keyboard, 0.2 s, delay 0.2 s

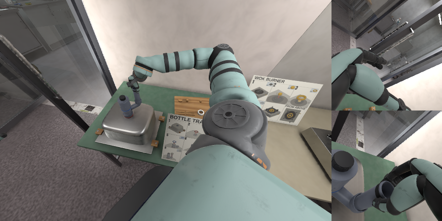R -153 407 474, -2 100 -1, -65 -1 76, 24, tips 13 21 104, 18 57 105, 3 57 105. L -437 277 137, 32 -10 94, 90 -27 -33, 81, tips 13 10 103, 18 -89 104, 3 -89 105. Base. Head -46 49. Camera 709, 3 77 63, 100 -4 0

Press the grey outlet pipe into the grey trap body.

R> r1 x15 middle 0 -2 -1
